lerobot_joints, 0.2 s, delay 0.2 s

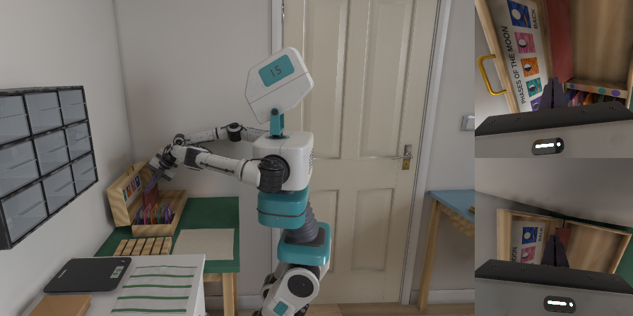R joints 100 14 -120 39 -70 46 -85, 784 -189 156, 57 10 -82, -77 -29 -57, 2. L joints 97 -9 -108 42 73 -67 -13, 721 0 155, 60 14 -79, -74 -27 -62, 2. Torso joints 336. Base. Camera -164 1206 700, 31 -91 -27, -95 -31 -3
{"right_j1.pos": 100.0, "right_j2.pos": 14.4, "right_j3.pos": -119.6, "right_j4.pos": 39.2, "right_j5.pos": -70.4, "right_j6.pos": 46.5, "right_j7.pos": -85.2, "right_grip.pos": 1, "left_j1.pos": 96.9, "left_j2.pos": -8.9, "left_j3.pos": -108.3, "left_j4.pos": 41.6, "left_j5.pos": 72.9, "left_j6.pos": -66.5, "left_j7.pos": -13.0, "left_grip.pos": 1, "t1.pos": 336.4, "forward.pos": 0.0, "left.pos": 0.0, "turn_left.pos": 0.0}

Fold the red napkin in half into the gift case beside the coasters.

{"right_j1.pos": 99.1, "right_j2.pos": 16.9, "right_j3.pos": -121.8, "right_j4.pos": 45.1, "right_j5.pos": -72.4, "right_j6.pos": 45.7, "right_j7.pos": -81.1, "right_grip.pos": 0, "left_j1.pos": 93.8, "left_j2.pos": -8.1, "left_j3.pos": -107.4, "left_j4.pos": 44.4, "left_j5.pos": 72.8, "left_j6.pos": -66.7, "left_j7.pos": -11.3, "left_grip.pos": 0, "t1.pos": 336.5, "forward.pos": 0.0, "left.pos": 0.0, "turn_left.pos": 0.0}
